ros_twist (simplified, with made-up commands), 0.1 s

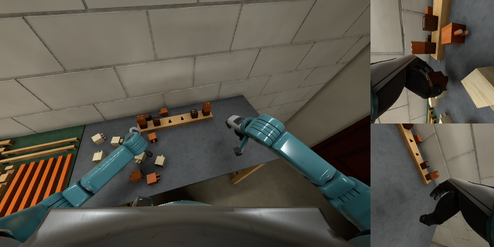R 414 -229 177, 15 -35 -92, 91 41 -1, 59, tips 15 10 124, 21 84 125, 4 84 125. L 436 297 66, 1 64 -77, -100 1 0, 34, tips 15 -22 124, 20 -71 125, 4 -72 125. Base. Camera 107 0 642, 61 0 -79, 0 -100 0

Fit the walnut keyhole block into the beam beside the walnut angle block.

right_twist: {linear: {x: 0.000, y: 0.000, z: 0.000}, angular: {x: 0.00, y: 0.00, z: 0.00}}
right_gripper: {position: 0.059}
right_thumb: {thumb_x: 0.000, thumb_y: 0.000, thumb_z: 0.000}
right_index: {index_x: 0.000, index_y: 0.000, index_z: 0.000}
right_middle: {middle_x: 0.000, middle_y: 0.000, middle_z: 0.000}
left_twist: {linear: {x: 0.003, y: 0.001, z: 0.028}, angular: {x: 0.00, y: 0.00, z: 0.00}}
left_gripper: {position: 0.019}
left_thumb: {thumb_x: 0.000, thumb_y: 0.000, thumb_z: 0.000}
left_index: {index_x: 0.000, index_y: 0.000, index_z: 0.000}
left_middle: {middle_x: 0.000, middle_y: 0.000, middle_z: 0.000}
cmd_vel: {linear: {x: 0.000, y: 0.000}, angular: {z: 0.00}}
